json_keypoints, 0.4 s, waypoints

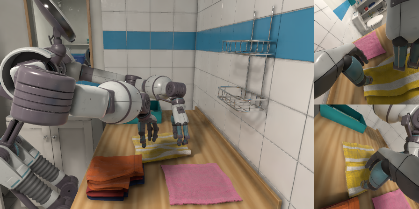R 544 -216 93, 2 2 -100, 62 78 3, 52, tips 21 21 153, 30 94 155, 6 94 155. L 695 -227 93, 0 3 -100, -5 100 3, 52, tips 21 -22 153, 30 -94 154, 6 -94 154. Base. Camera 365 -1188 543, 22 94 -26, 97 -22 1
{"right": {"points": [541.4, -218.3, 213.2, 521.1, -244.5, 92.4, 566.0, -187.8, 94.2], "thumb": [21.0, 21.2, 153.4], "index": [30.1, 94.0, 154.8], "middle": [5.7, 94.0, 154.7]}, "left": {"points": [694.7, -231.2, 213.2, 693.1, -191.4, 94.4, 696.8, -263.5, 92.1], "thumb": [21.3, -21.8, 152.7], "index": [30.3, -94.4, 154.3], "middle": [5.7, -94.4, 154.3]}, "base": [0.0, 0.0, 0.000]}

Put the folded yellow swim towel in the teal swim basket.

{"right": {"points": [541.2, -108.9, 204.7, 525.9, -142.8, 85.0, 556.8, -77.0, 84.4], "thumb": [21.2, 21.1, 153.7], "index": [30.0, 94.1, 154.8], "middle": [5.8, 93.8, 154.6]}, "left": {"points": [721.0, -114.0, 203.9, 720.5, -78.4, 83.8, 721.4, -150.4, 84.0], "thumb": [21.2, -21.8, 152.8], "index": [30.2, -94.4, 154.1], "middle": [5.7, -94.5, 154.2]}, "base": [0.0, -0.1, 0.000]}
